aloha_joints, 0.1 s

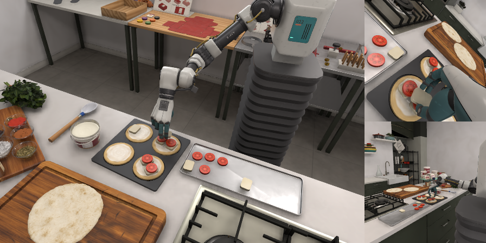R joints 14 44 89 44 -66 -1, 500 -489 66, 0 0 -100, 100 -1 0, 29, tips 14 25 124, 23 69 126, 7 69 125, -10 41 61, -21 40 55. Torso joints 449. Base. Camera 1235 -316 758, -76 -11 -64, -20 98 6
[0.241, 0.771, 1.546, 0.774, -1.147, -0.009, 0.30, 0.014, 0.025, 0.124, 0.023, 0.069, 0.126, 0.007, 0.069, 0.125, -0.010, 0.041, 0.061, -0.021, 0.040, 0.055, 0.449, 0.000, 0.000, 0.000]

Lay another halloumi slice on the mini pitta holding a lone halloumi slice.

[0.232, 0.839, 1.454, 0.758, -1.080, 0.094, 0.15, 0.015, 0.029, 0.123, 0.023, 0.067, 0.125, 0.007, 0.067, 0.125, -0.010, 0.041, 0.061, -0.021, 0.040, 0.055, 0.449, 0.000, 0.000, 0.000]
